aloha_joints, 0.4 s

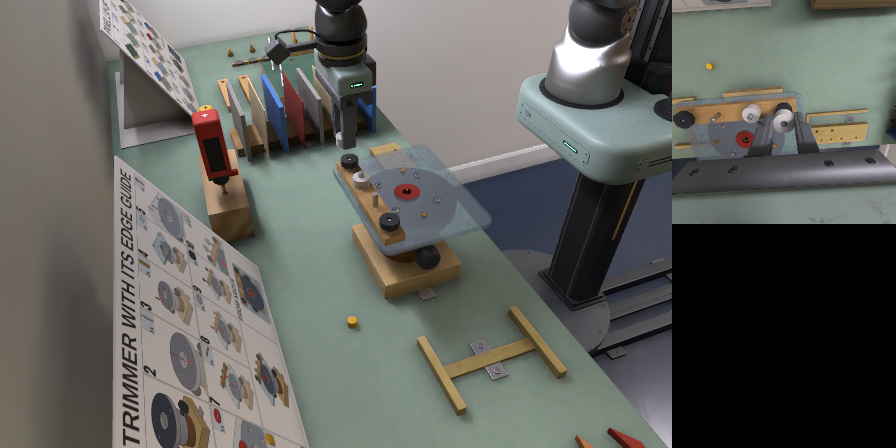R joints -18 35 -5 79 3 67 12, 614 150 214, 0 0 -100, 0 -100 0, 24. Torso joints 525. Base. Camera 837 805 641, -22 -72 -66, -94 33 -5
[-0.317, 0.609, -0.095, 1.371, 0.060, 1.163, 0.215, 0.22, 0.525, 0.000, 0.000, 0.000]

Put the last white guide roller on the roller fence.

[-0.444, 0.678, -0.075, 1.252, 0.053, 1.212, 0.366, 0.00, 0.525, 0.000, 0.000, 0.000]
